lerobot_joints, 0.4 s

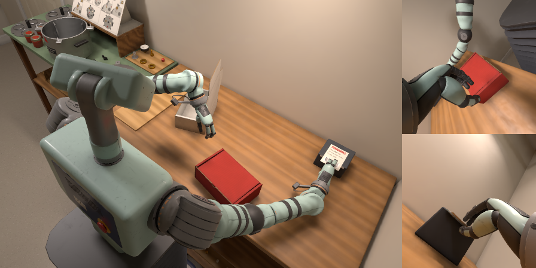R joints 39 13 43 40 126 -42 -118, 681 -412 77, 89 0 -46, 46 0 89, 12, tips 13 26 105, 18 51 105, 4 50 105. L joints 60 37 -46 100 119 -91 -10, 413 18 180, -1 -3 -100, 20 98 -3, 26, tips 13 -20 104, 18 -58 105, 3 -59 106. Torso joints 324. Base. Camera -190 -417 1005, 53 40 -75, 63 -78 4
{"right_j1.pos": 39.4, "right_j2.pos": 12.9, "right_j3.pos": 43.2, "right_j4.pos": 40.5, "right_j5.pos": 126.3, "right_j6.pos": -42.2, "right_j7.pos": -117.9, "right_grip.pos": 15, "right_thumb_x.pos": 12.5, "right_thumb_y.pos": 25.9, "right_thumb_z.pos": 104.6, "right_index_x.pos": 17.6, "right_index_y.pos": 51.1, "right_index_z.pos": 105.2, "right_middle_x.pos": 3.9, "right_middle_y.pos": 49.5, "right_middle_z.pos": 105.5, "left_j1.pos": 59.9, "left_j2.pos": 36.6, "left_j3.pos": -45.9, "left_j4.pos": 100.5, "left_j5.pos": 118.6, "left_j6.pos": -90.9, "left_j7.pos": -9.6, "left_grip.pos": 32, "left_thumb_x.pos": 12.8, "left_thumb_y.pos": -19.8, "left_thumb_z.pos": 104.3, "left_index_x.pos": 17.7, "left_index_y.pos": -58.4, "left_index_z.pos": 104.9, "left_middle_x.pos": 3.2, "left_middle_y.pos": -58.7, "left_middle_z.pos": 105.7, "t1.pos": 323.9, "forward.pos": 0.0, "left.pos": 0.0, "turn_left.pos": 0.0}

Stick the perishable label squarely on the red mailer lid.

{"right_j1.pos": 39.5, "right_j2.pos": 13.0, "right_j3.pos": 43.2, "right_j4.pos": 40.3, "right_j5.pos": 126.3, "right_j6.pos": -42.2, "right_j7.pos": -117.9, "right_grip.pos": 0, "right_thumb_x.pos": 12.8, "right_thumb_y.pos": 33.8, "right_thumb_z.pos": 104.7, "right_index_x.pos": 17.7, "right_index_y.pos": 43.0, "right_index_z.pos": 105.4, "right_middle_x.pos": 3.3, "right_middle_y.pos": 42.5, "right_middle_z.pos": 105.5, "left_j1.pos": 59.9, "left_j2.pos": 36.6, "left_j3.pos": -45.9, "left_j4.pos": 100.4, "left_j5.pos": 118.6, "left_j6.pos": -90.9, "left_j7.pos": -9.6, "left_grip.pos": 33, "left_thumb_x.pos": 13.0, "left_thumb_y.pos": -19.6, "left_thumb_z.pos": 104.7, "left_index_x.pos": 17.7, "left_index_y.pos": -58.5, "left_index_z.pos": 104.9, "left_middle_x.pos": 3.2, "left_middle_y.pos": -58.9, "left_middle_z.pos": 105.7, "t1.pos": 323.9, "forward.pos": 0.1, "left.pos": 0.0, "turn_left.pos": 0.0}
